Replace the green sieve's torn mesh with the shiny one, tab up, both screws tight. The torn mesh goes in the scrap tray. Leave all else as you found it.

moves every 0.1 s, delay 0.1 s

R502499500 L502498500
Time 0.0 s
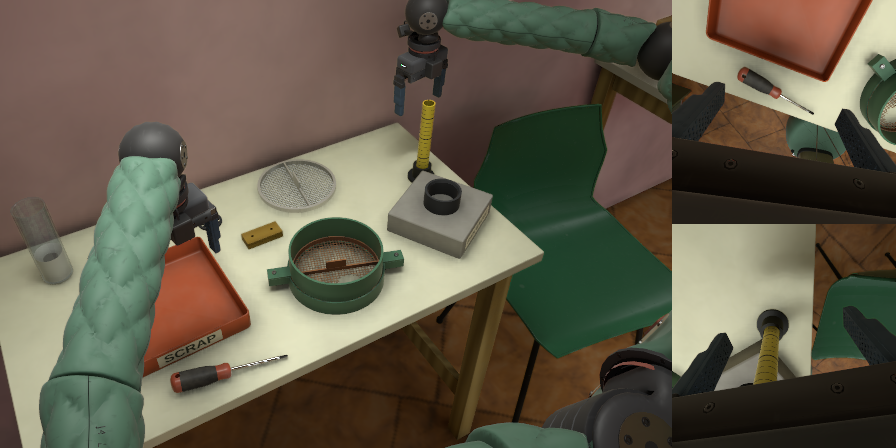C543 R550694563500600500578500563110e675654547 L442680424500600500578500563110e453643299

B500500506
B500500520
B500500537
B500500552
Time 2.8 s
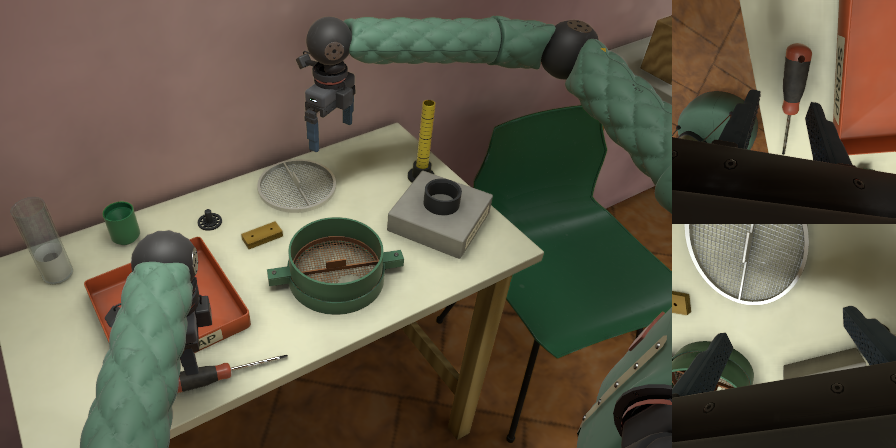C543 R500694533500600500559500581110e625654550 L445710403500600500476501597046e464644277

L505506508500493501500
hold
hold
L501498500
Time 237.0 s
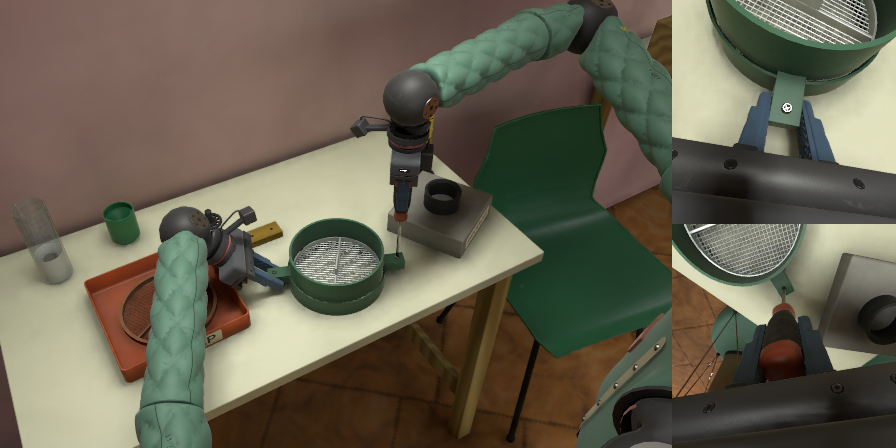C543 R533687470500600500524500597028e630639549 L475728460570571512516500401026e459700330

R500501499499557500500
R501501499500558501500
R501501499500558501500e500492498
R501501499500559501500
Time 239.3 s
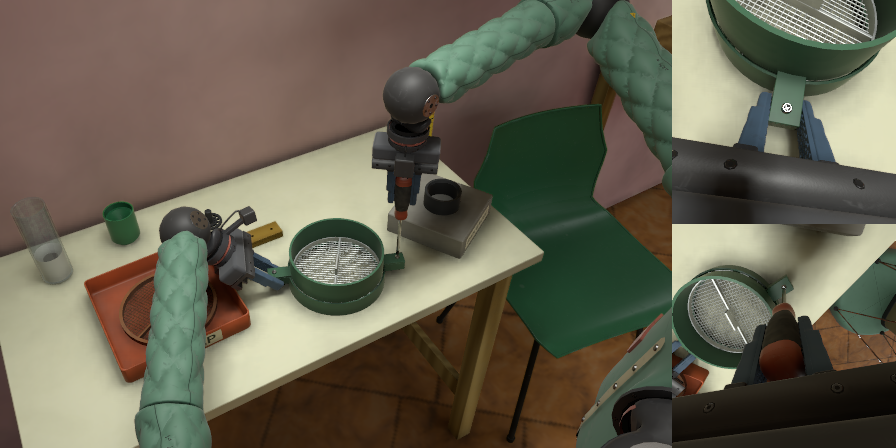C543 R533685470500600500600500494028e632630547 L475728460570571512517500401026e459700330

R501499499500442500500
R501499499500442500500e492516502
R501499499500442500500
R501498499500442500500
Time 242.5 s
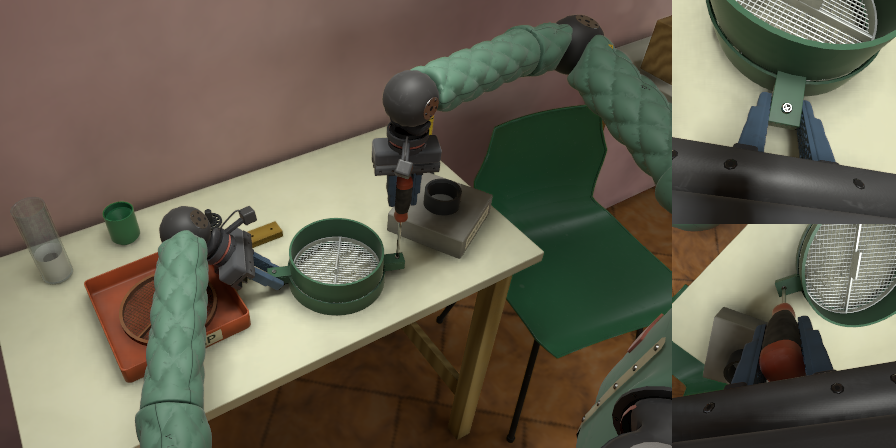C543 R533687470500600501400500501028e627650550 L475728461570571511516500401026e459700330

R501502499500562500500
R501502498500561500500
R501502498500561500500e500493499
R501502499499562500500
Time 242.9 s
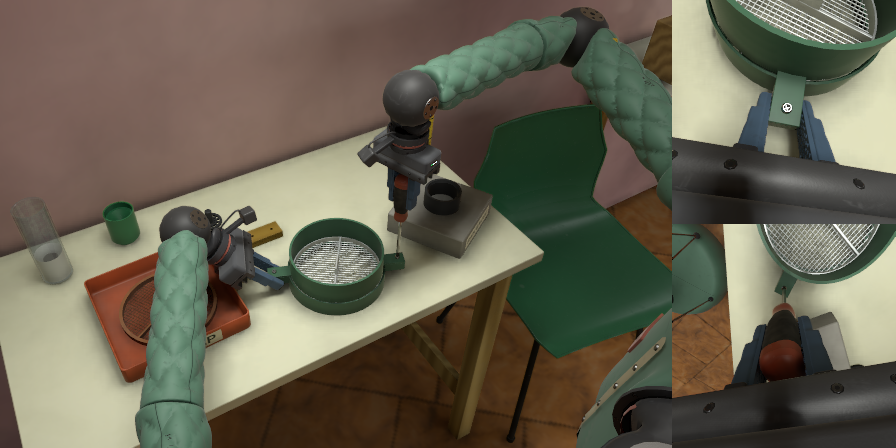C543 R533687470500600500431500572028e628647550 L475728461570571511516500401026e459700330

R500502499499562500500
R500502499499563500500e500495499
R500502498500563500500
R501503498500563500500e501492499
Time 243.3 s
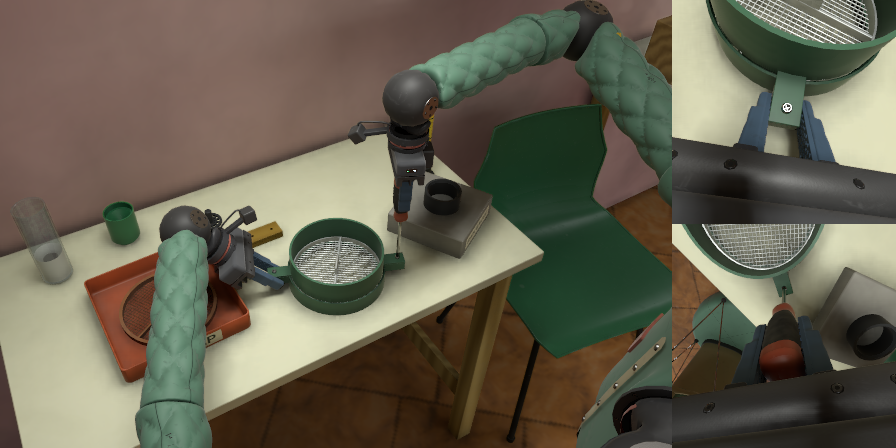C543 R533687470500600500513500599028e630641549 L475728461570571511516500401026e459700330

R500503499500562500500
R500503499499564501500
R500503499500563501500e501492499
R500503499500561501500
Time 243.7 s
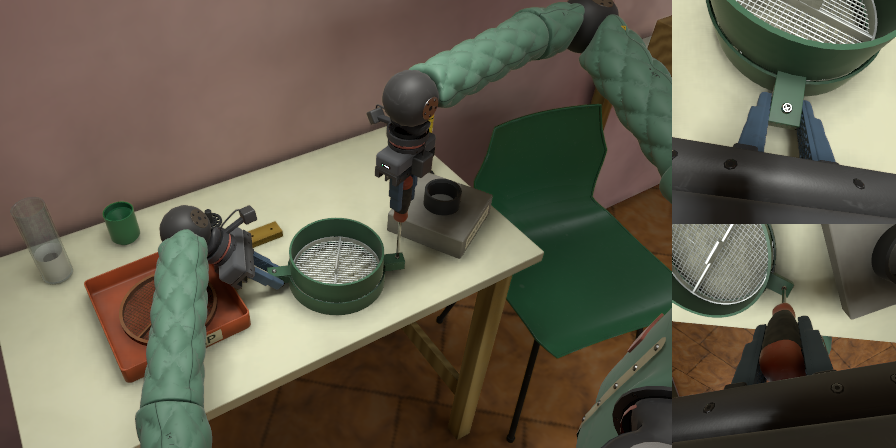C543 R533687470500600500573500569028e630638549 L475728461570571511516500401026e459700330

R500503499500543500500
hold
hold
hold
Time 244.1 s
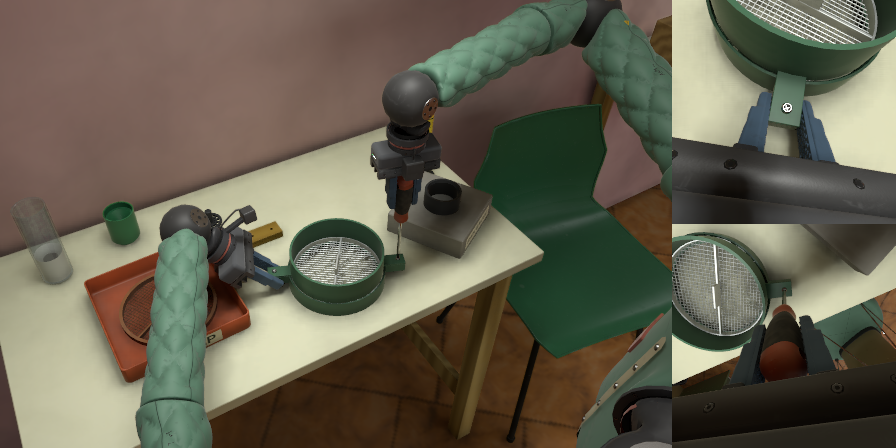C543 R533687470500600500596500527031e631635548 L475728461570571510514500401026e459700331

R501502500500524501500
R500502500500535501500e500496499
R500502500500530500500
R500502498500518500500
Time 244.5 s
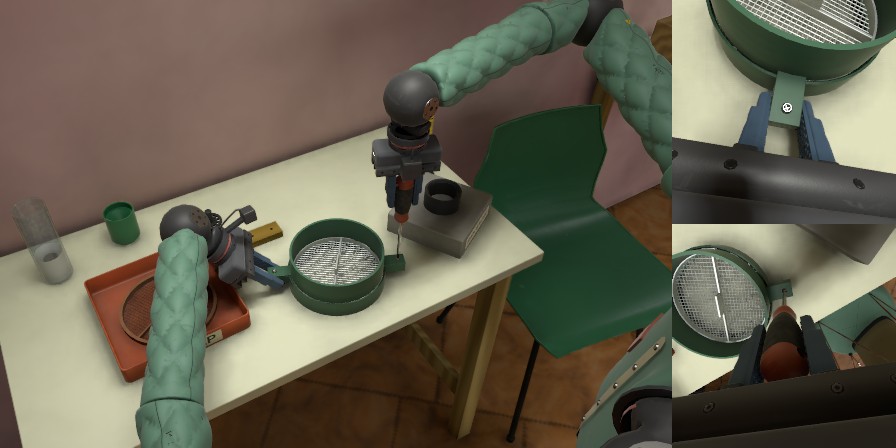C543 R533687470500600500600500505033e631633548 L475728461570571510514500401026e459700331

hold
R500502499
R500502500499507501500
R500502500499502501500
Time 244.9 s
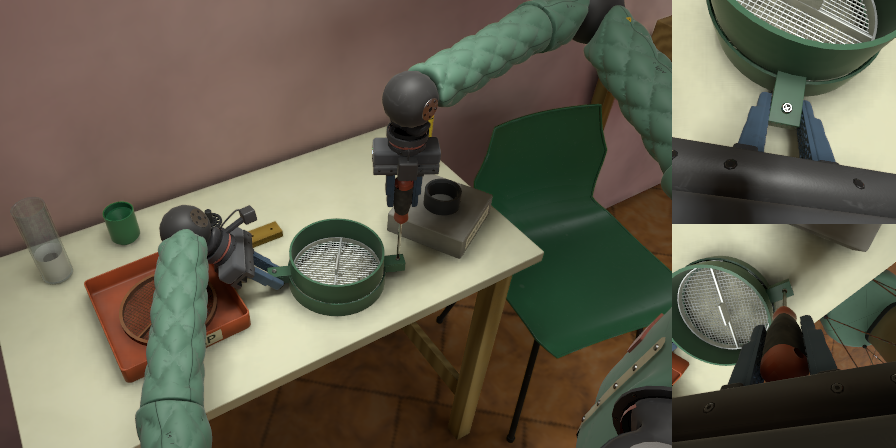C543 R533687470500600500600500500032e631633548 L475728461570571510515500401026e459700331

R500501499500497501500
R500501499500495501500
R500500499500493501500
R501497499499495501500
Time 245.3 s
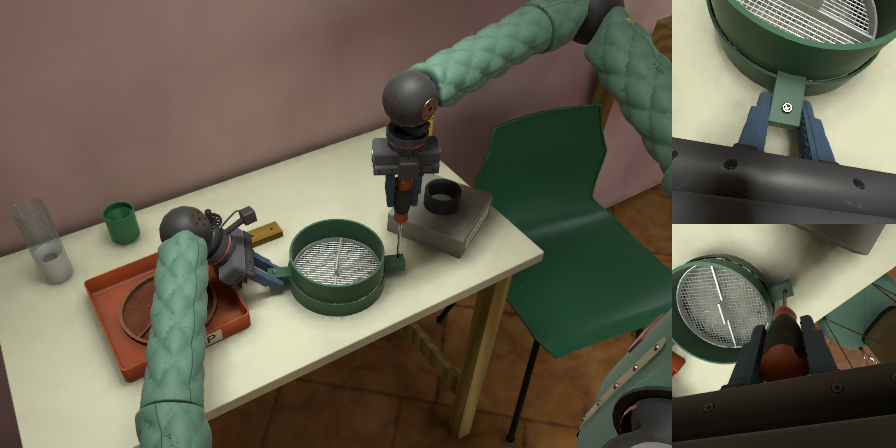C543 R533687470500600500600500507032e631634548 L475728460570571511516500401026e459700330

R501495499
R501493499
R501492499 L500497500500498501524
R501494499
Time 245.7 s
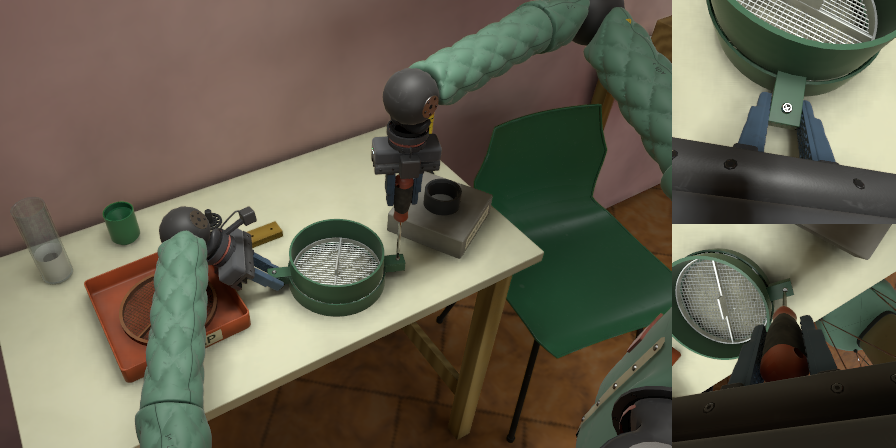C543 R533686470500600499600500510032e632634548 L475728460570570511515500401026e459700330

hold
L501499500500499500500
hold
hold
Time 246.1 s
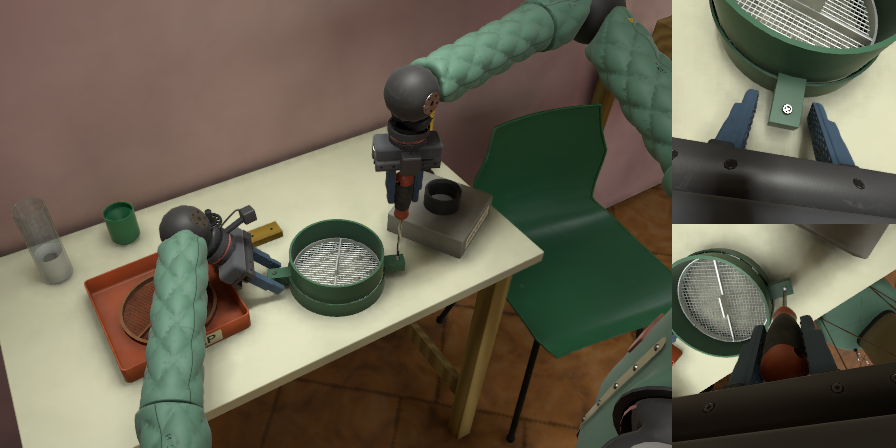C543 R533685470499600499600501510032e632633548 L475727461570571512516500401050e459700330

hold
R501490499 L495493498500500500496
R501480499500498500500 L488485497501499499500
R499465499501494500500e495487495 L479472496503496497500
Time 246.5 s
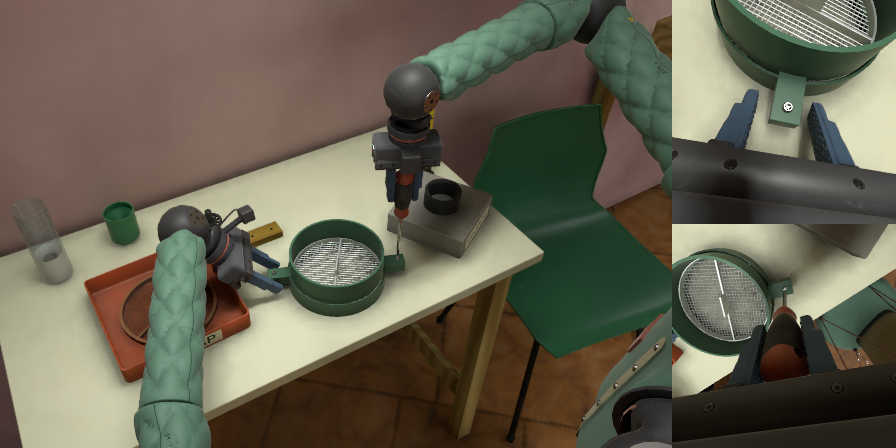C543 R533683470499600499600501510032e632633548 L474726460570570512517500401050e459699330

R495455498501489500500e492483493 L474462494505492493500
R480457494500486500500e477485489 L478451492507487488500
R465467492500485500500 L487444492509484484500
R451482490500485500500 L494439492510482482500e502506473
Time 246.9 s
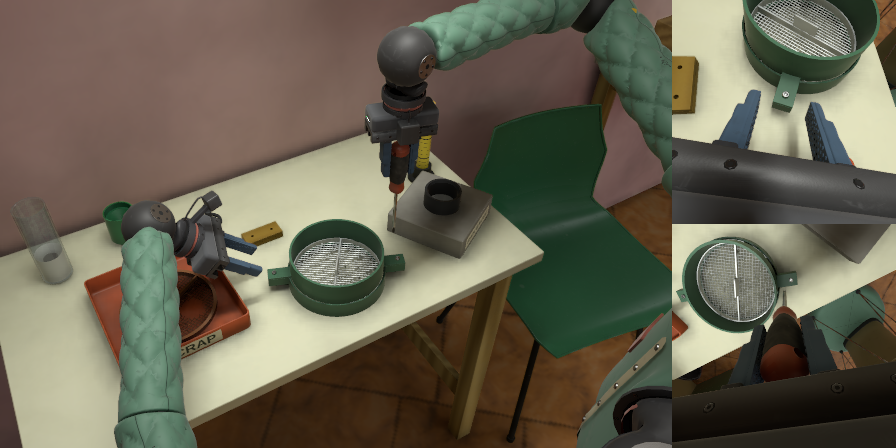C543 R527667469500600499597501526032e629626545 L465710458575560527530504405046e458697325

R446493489500485500500 L500439491511482481500e503508471
R444499489500485500500 L502437491511483481500e504508471
R445499490501485501500 L503438491511484480500e505510474
R446499490501485501500 L503438491510485480500e505510478
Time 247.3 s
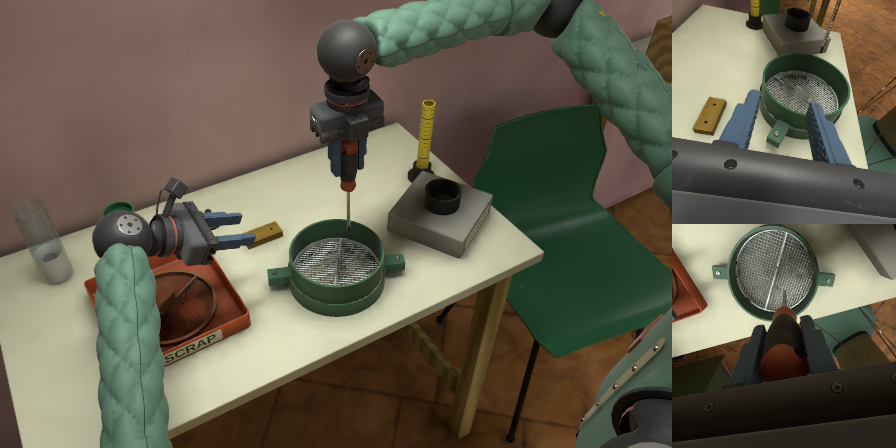C543 R505664465501600499589500546032e610624538 L464685455578534552554506416046e459699312

R447500490500485501500 L503443491510486481500e506513481
R447500491500486501500 L502455494508489485500e506517491
R449499492500487501500 L502469496506493489500e506522502
R462499494500490501500 L502484499e504518507
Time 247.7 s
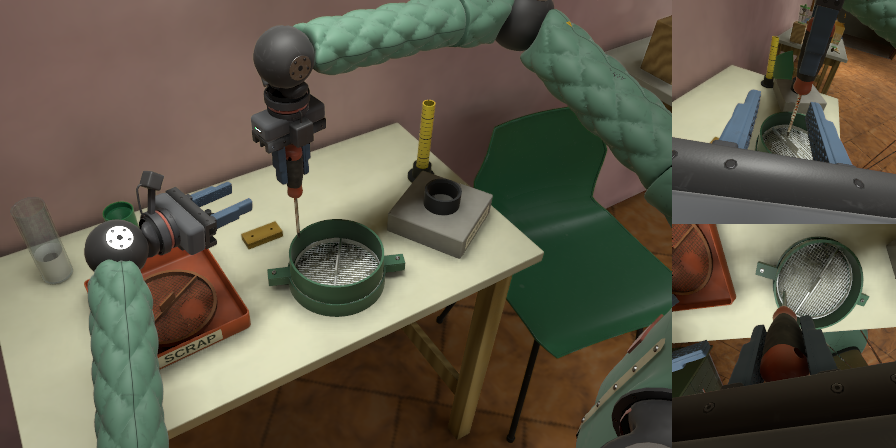C543 R482664461500600500578500563032e591626529 L464665452572509568569501427046e461702302

R476499497500493501500 L503494500501499498500
R490499499501496501500
R498498500
hold
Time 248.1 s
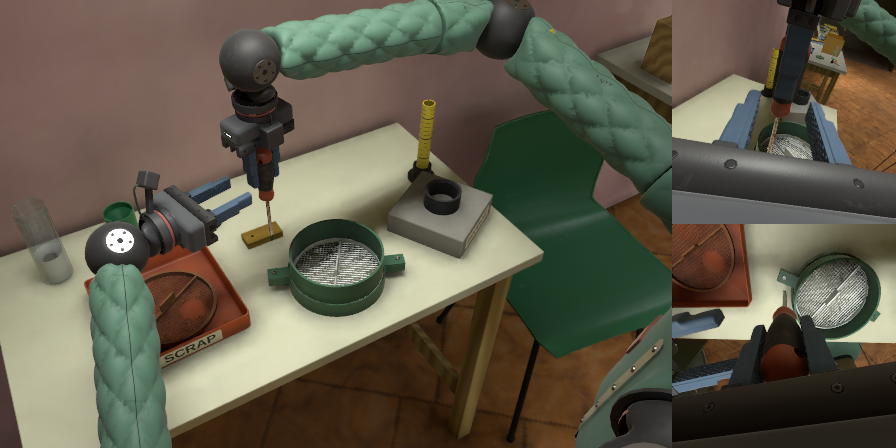C543 R473665460500600500571500570032e582627522 L464663451571506570570500428046e462706302

hold
R501499500
hold
L502499501
R502499501
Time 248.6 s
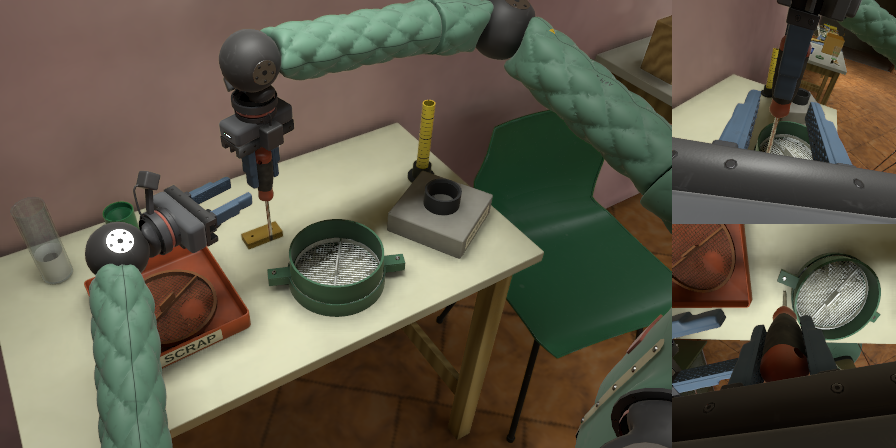C543 R472665460500600500571500570032e582626522 L464663451571506570570500428046e462706302

hold
L502498501
R502498500
hold
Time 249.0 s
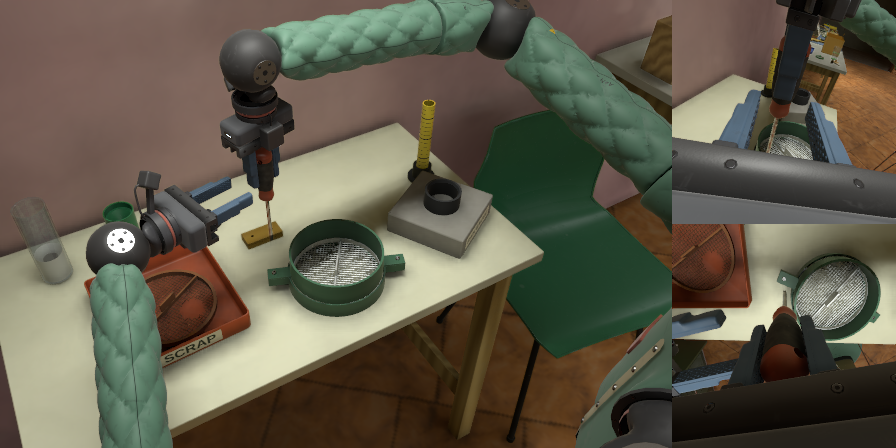C543 R473665460500600500572500570032e582627522 L464663451572506570570500428046e462706302

L504499503
L509500507
L517501514501500500500
L524501521
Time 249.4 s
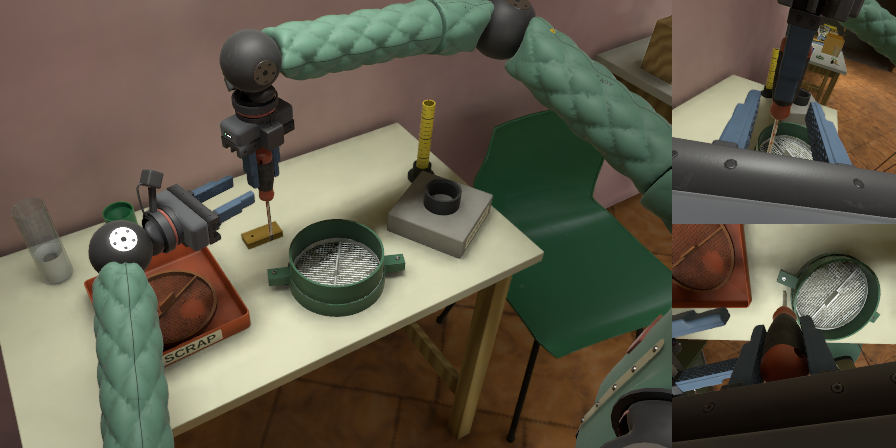C543 R473665460500600500572500570032e582627522 L465663453572506570570500428046e462706303

L525500522e499505520
L519499517
L511498510
L507499505
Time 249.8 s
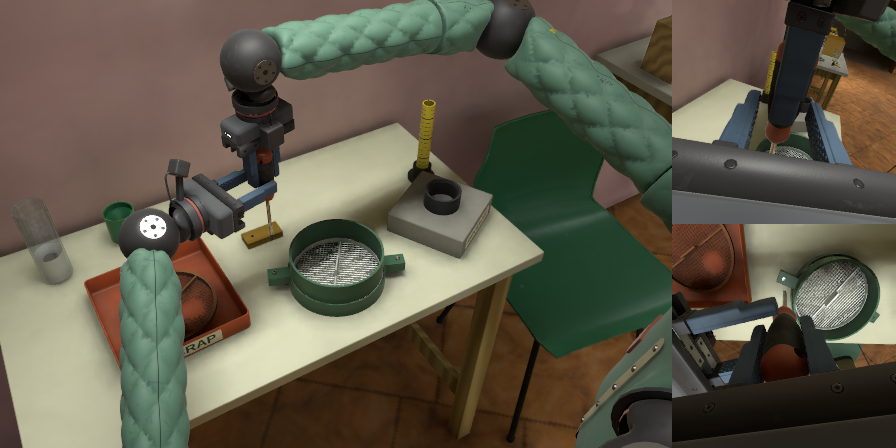C543 R473665460500600500572500570032e582627522 L474664460572505570570500428046e462708308

hold
hold
L502499500500500500497
hold
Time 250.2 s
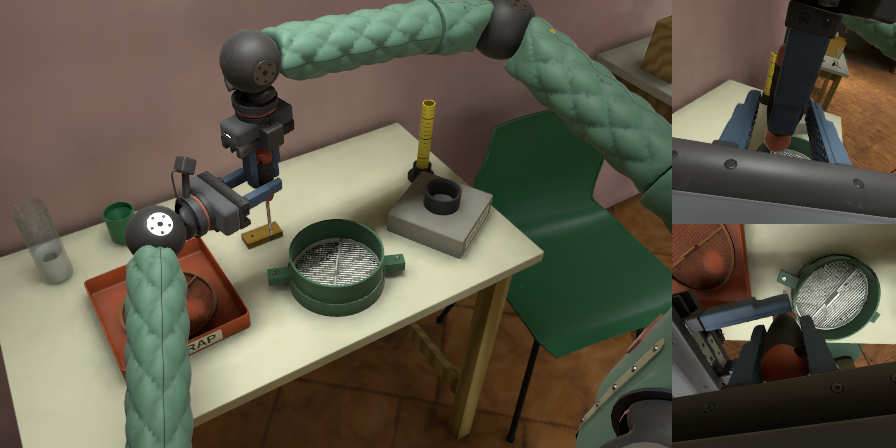C543 R473665460500600500572500570032e582627522 L475664462571505570570500428046e462708309

hold
L501498501500500500497
hold
L502498500500500500497
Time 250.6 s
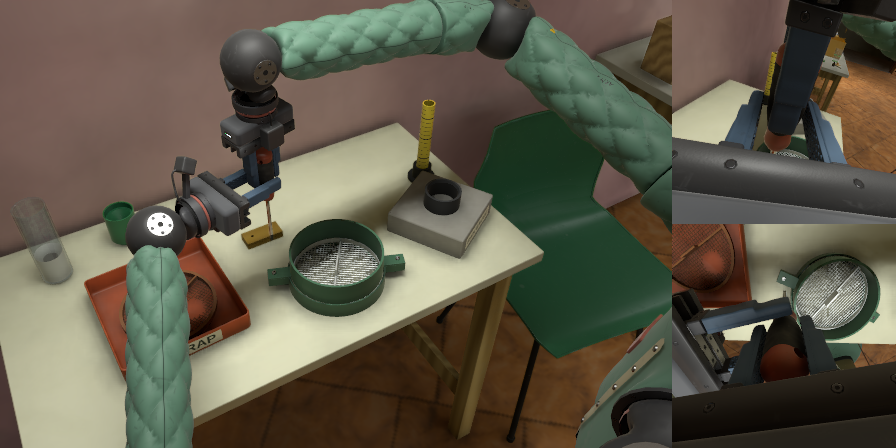C543 R473665460500600500572500570032e582627522 L475664462572505570570500428040e462708310

hold
L502498500500500500497
hold
L501499501500500500497
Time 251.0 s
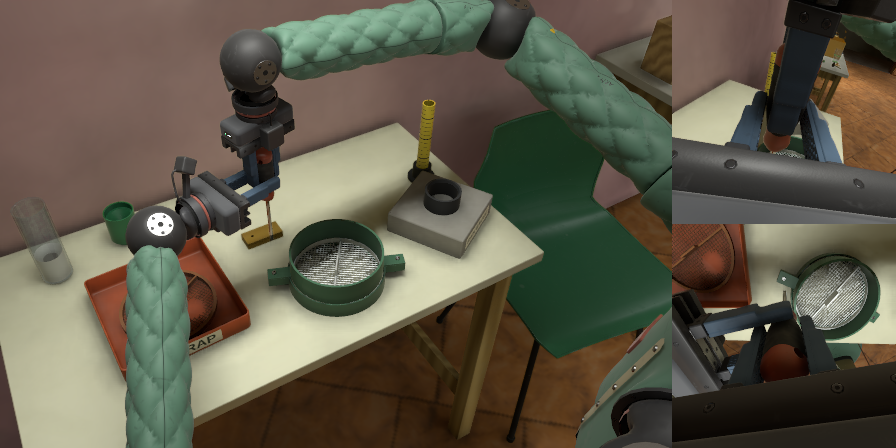C543 R473665460500600500572500570032e582627522 L475664462572505570570500428034e462708310

hold
L501499500
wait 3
R502498500499500500522
hold
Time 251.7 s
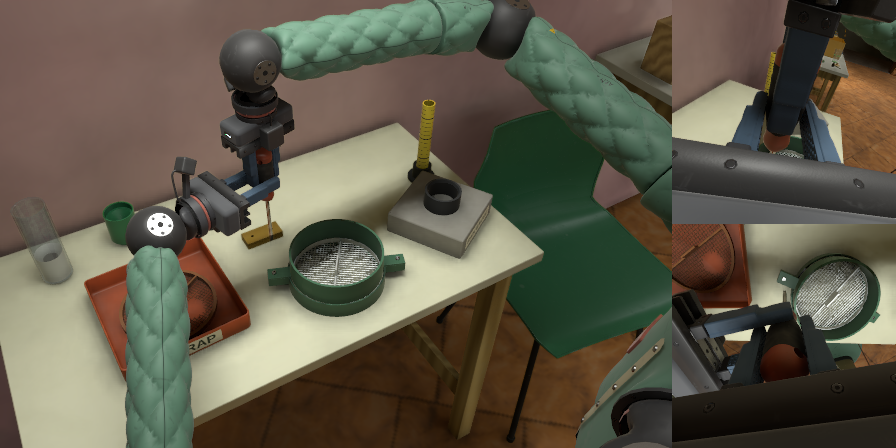C543 R473665460500600500572500570032e582627522 L475664462572505570570500428033e462708310

hold
hold
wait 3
R502492500
R502484500
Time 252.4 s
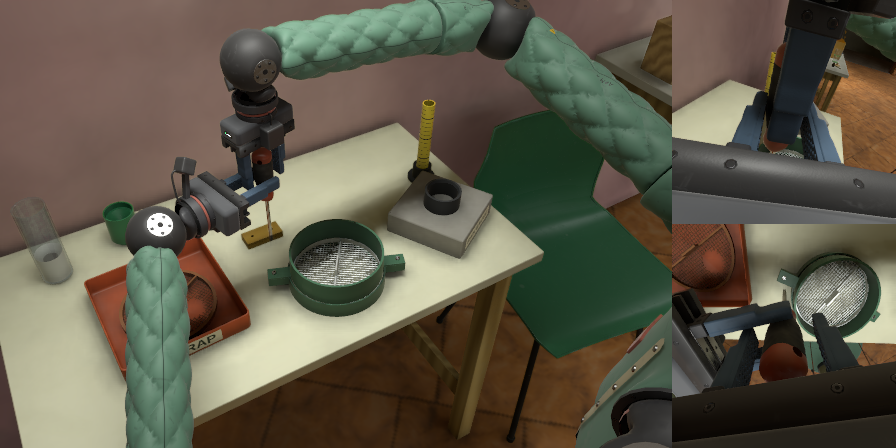C543 R473665460500600500572500570054e582626522 L475664462572505570570500428033e462708310

R501471500
R501460500e495484489 L501498499
R502453500 L498499493
R502454500 L495501485498500500500
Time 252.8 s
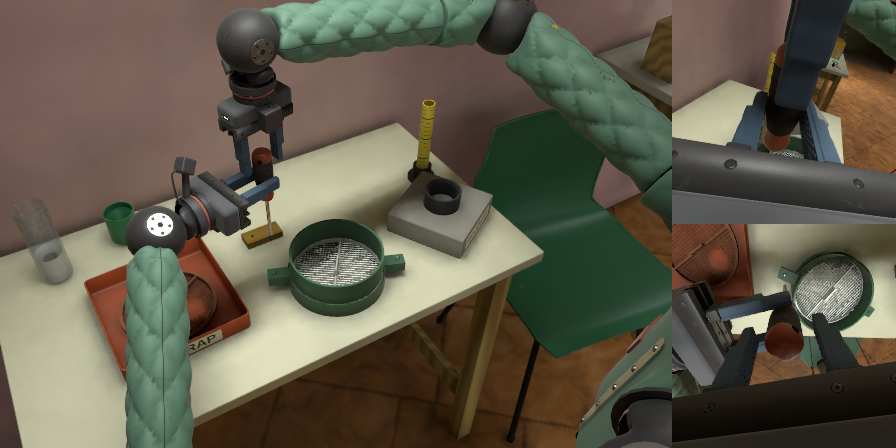C543 R472655460500600499572500570054e582622520 L475664462572505570570500428033e462708309

R502465500 L492504478488499497500e498485480
R501477500 L490505475477497494500
R502489500 L489505474470495492500
L489507475468494492500
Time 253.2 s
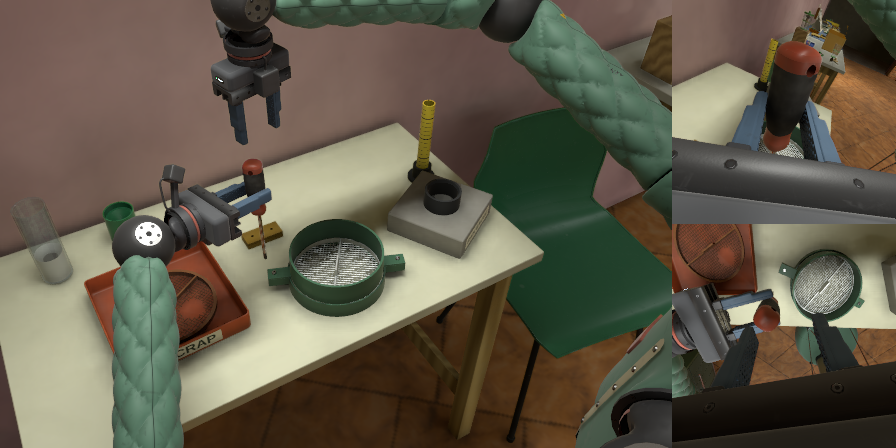C543 R473641460500600500572500570054e582615517 L471666454571513570571486431033e461702301

L489508474467492491500e497462479
L489509474467491492500e498464482
L489510474468489492500e499467485
L489512475469488493500e500471487
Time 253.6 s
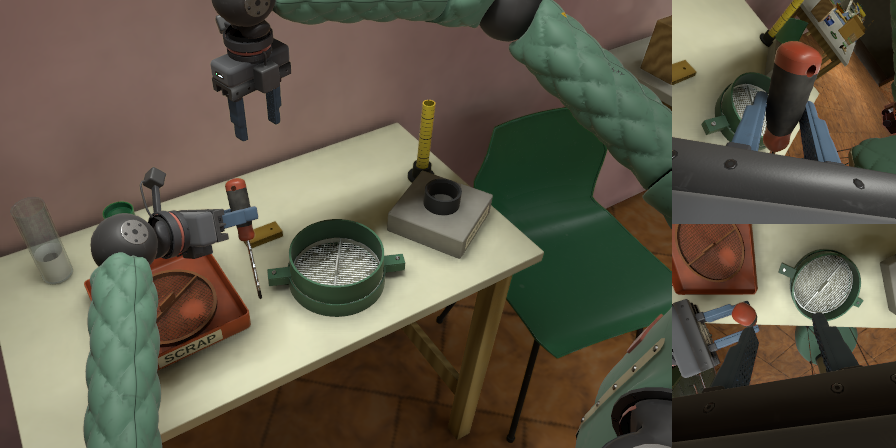C543 R473640460500600500572500570054e582615517 L466670443566536566573450454033e460686290

L489513475469486494500
L490514476470484495500
L490516476471482495500
L490518476471481495500
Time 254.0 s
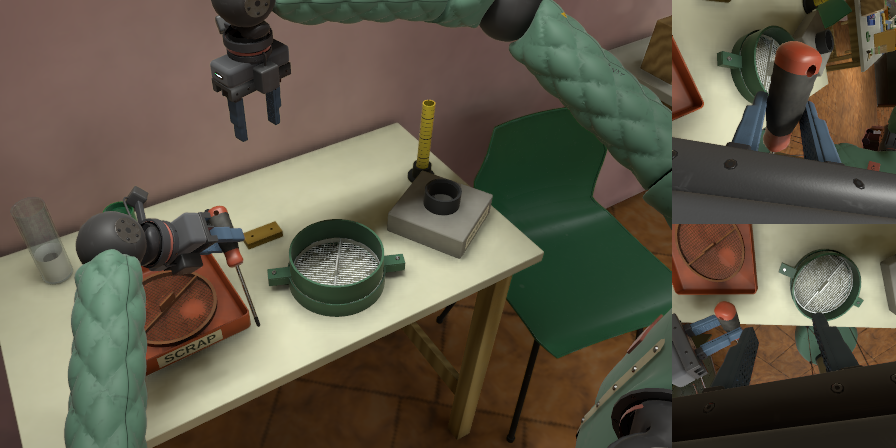C543 R473640460500600500572500570054e582615517 L461676433558558557573432495033e461674283

L490519477472480496500
L491520479473478498500
L491521480474476499500e501484498
Re495503497 L492521481476476499500e500485499
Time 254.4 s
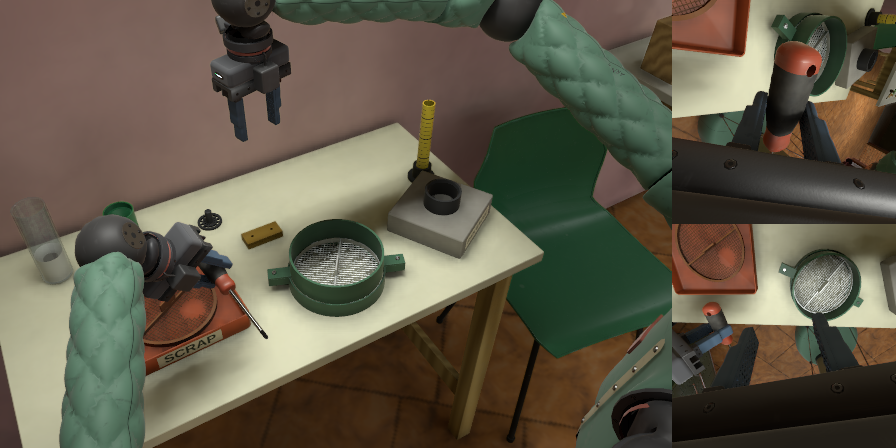C543 R473640460500600500572500570054e582615517 L456685423546576546563435542033e462666278

L492522482476475500500
L492524483477474501500
L492524484478473503500
L493525485480473504500
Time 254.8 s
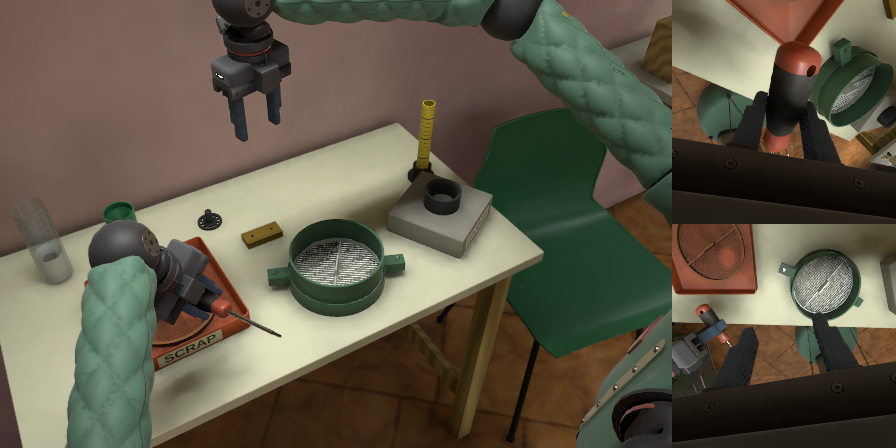C543 R473640460500600500572500570054e582615517 L452695416532589532541456580033e463661276

L494525486481472505500
L495525488482471506500e497493509
L495526490483470508500
L496527491485471509500
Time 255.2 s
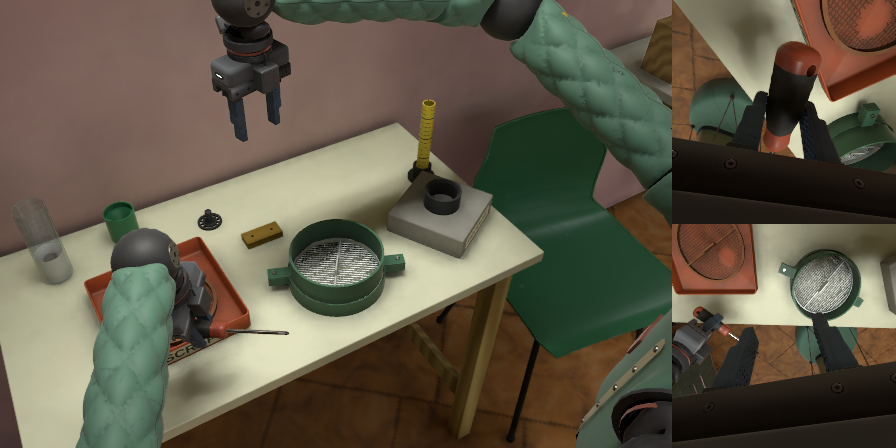C543 R473640460500600500572500570054e582615517 L449706410516597516507483598033e463658277

L497529493487474509500
L497530494490479507500
L499526497495488504500
L501521499498495502500e497508507
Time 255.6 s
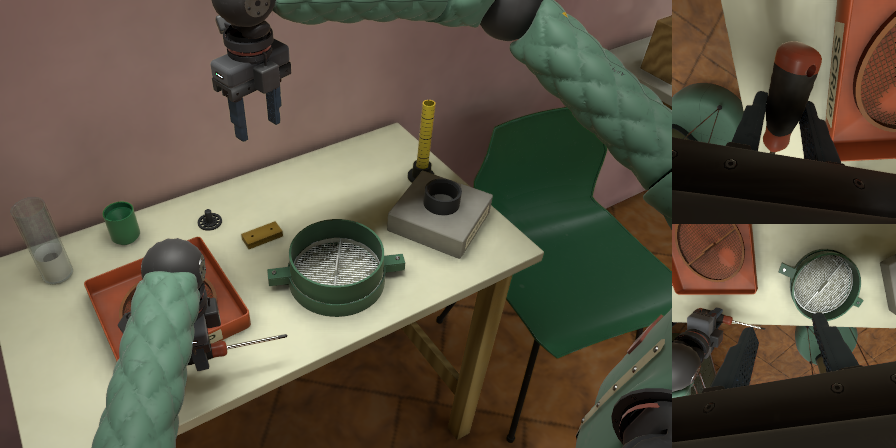C543 R473640460500600500572500570054e582615517 L446720407501600500469500595033e461658281

L502511500e498503505
hold
hold
hold
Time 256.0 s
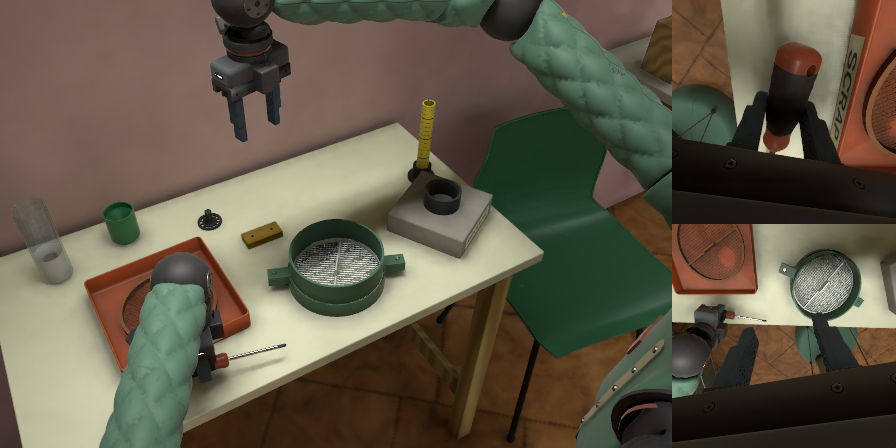C543 R473640460500600500572500570054e582615517 L447724407499600499468500595033e461658282

L501498500
hold
hold
L501497499
hold
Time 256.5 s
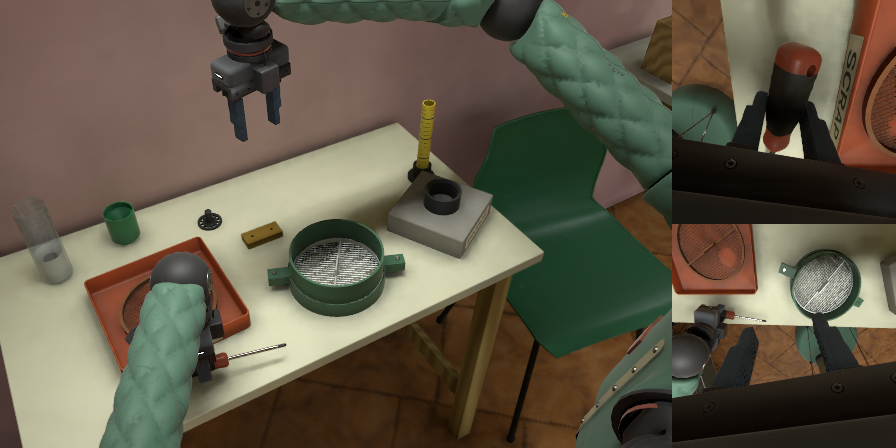C543 R473640460500600500572500570054e582615517 L446724407500600499468500595033e461658282

hold
hold
L501504501
L501510500
L502513500500501500500
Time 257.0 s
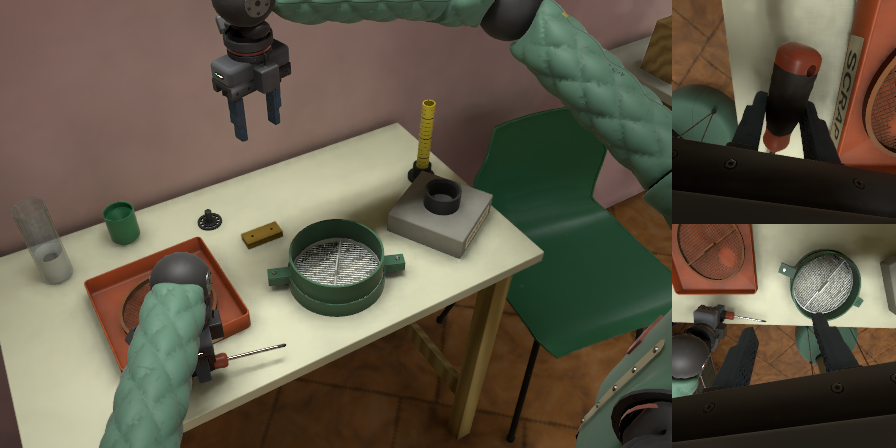C543 R473640460500600500572500570054e582615517 L446725407500600499468500595033e461659282

L502513500
L502510500
L501507500
L501502500
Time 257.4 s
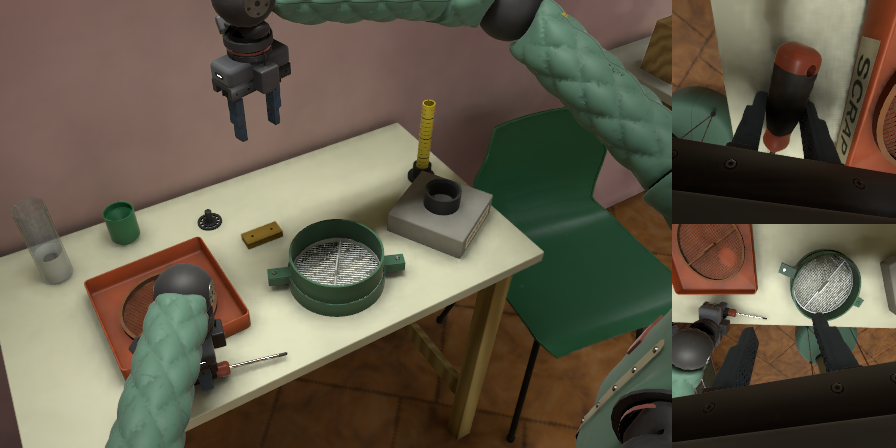C543 R473640460500600500572500570054e582615517 L447730406500600499469501595033e461661282

hold
hold
L501500500500500500527
hold
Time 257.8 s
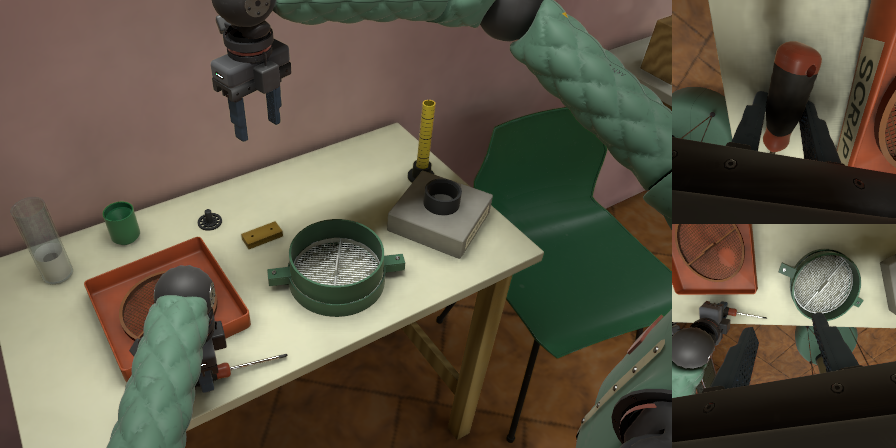C543 R473640460500600500572500570054e582615517 L446731406499600499469500595033e461661282

hold
hold
hold
L502492500
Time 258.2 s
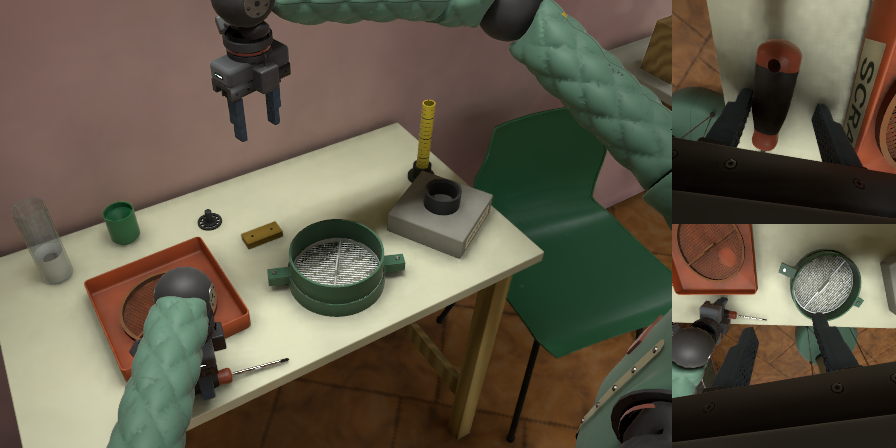C543 R473640460500600500572500570054e582615517 L446732406500600500469500595060e461662282

L502485500
L501473501
L501463501e499489505
L501454501e500483503
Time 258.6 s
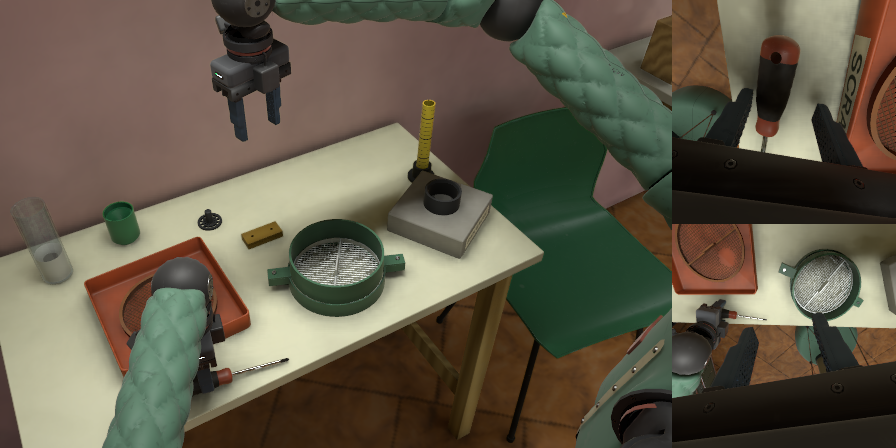C543 R473640460500600500572500570054e582615517 L446724406500600500469500595060e461660281

L502453500
L501454500
L501458500
L501468500
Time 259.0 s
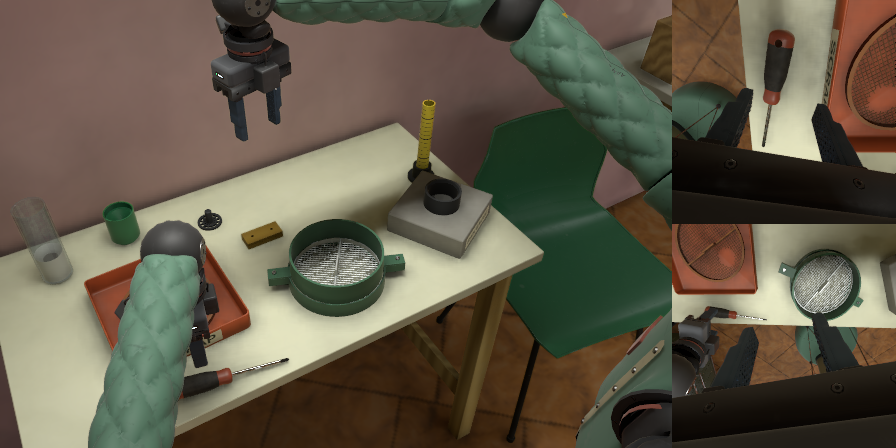C543 R473640460500600500572500570054e582615517 L446704406499600500469500595060e462652281

L501480500
L501489500
hold
hold
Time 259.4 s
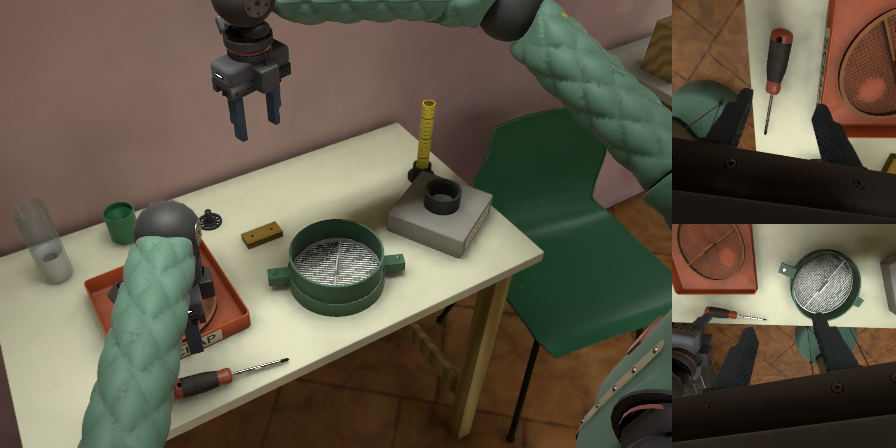C543 R473640460500600500572500570054e582615517 L446699406500600500469500595060e462650281

hold
hold
hold
hold
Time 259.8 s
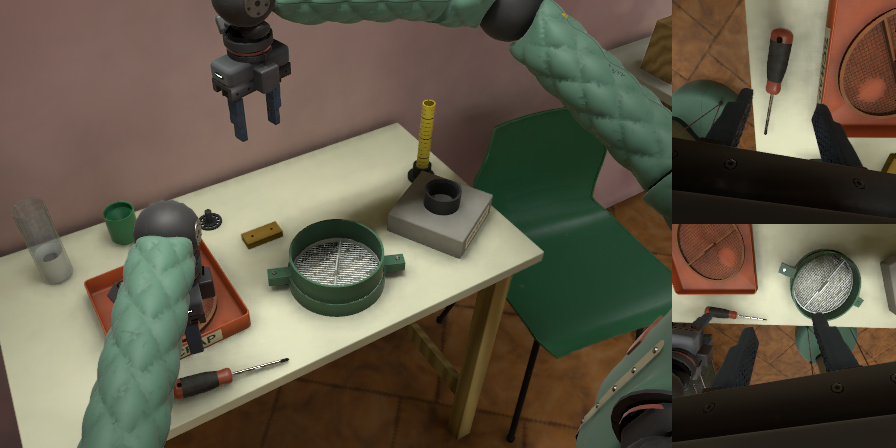C543 R473640460500600500572500570054e582615517 L446699406500600500469500595060e462650281

hold
hold
hold
hold
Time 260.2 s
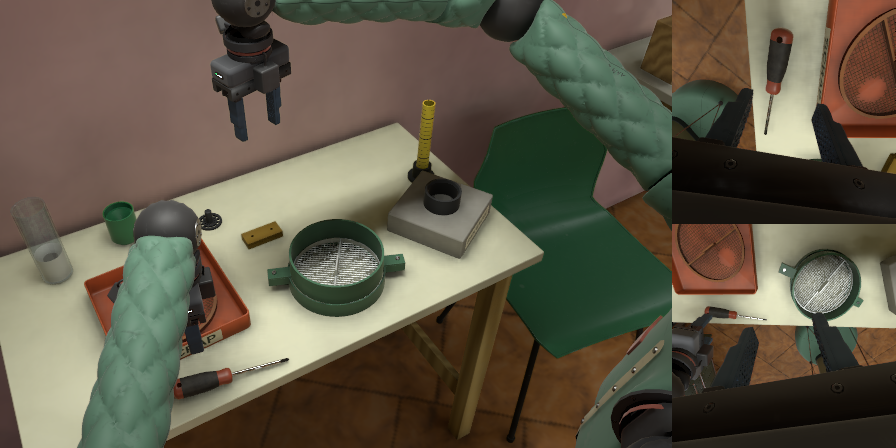C543 R473640460500600500572500570054e582615517 L446699406500600500469500595060e462650281

done
